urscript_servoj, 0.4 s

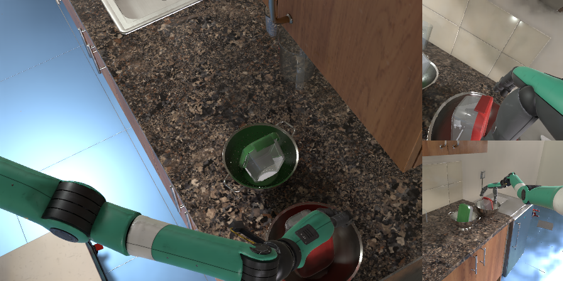R joints 47 65 30 45 -68 -57, 777 -499 163, 24 11 -97, 97 8 25, 119, tips 21 -14 152, 30 130 154, 6 130 154. Camera 442 -855 1385, 18 48 -86, 88 -47 -8
servoj([0.8147, 1.1343, 0.5233, 0.7800, -1.1836, -1.0021])
rq_move(0)
set_thumb([0.021, -0.014, 0.152])
set_index([0.030, 0.130, 0.154])
set_middle([0.006, 0.130, 0.154])

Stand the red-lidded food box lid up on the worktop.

servoj([0.8072, 1.1114, 0.4814, 0.8064, -1.1484, -1.0399])
set_middle([0.006, 0.130, 0.155])
